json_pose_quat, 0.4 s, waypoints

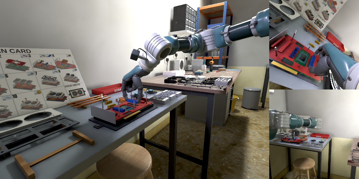R 539 68 51, 1 1 -100, 100 6 1, 30, tips 15 16 124, 15 77 125, 6 45 62, -10 43 56, -22 41 51. Base. Camera 150 474 213, 66 -72 -22, -74 -67 -3
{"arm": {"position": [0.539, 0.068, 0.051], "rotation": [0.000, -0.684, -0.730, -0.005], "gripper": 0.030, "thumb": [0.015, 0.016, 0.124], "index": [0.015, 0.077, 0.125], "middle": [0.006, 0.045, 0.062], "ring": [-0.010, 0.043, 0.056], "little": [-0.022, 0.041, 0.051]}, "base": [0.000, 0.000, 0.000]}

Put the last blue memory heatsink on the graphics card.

{"arm": {"position": [0.539, 0.068, 0.041], "rotation": [0.001, -0.685, -0.729, -0.006], "gripper": 0.014, "thumb": [0.015, 0.025, 0.123], "index": [0.016, 0.069, 0.124], "middle": [0.006, 0.044, 0.063], "ring": [-0.010, 0.042, 0.056], "little": [-0.021, 0.040, 0.053]}}
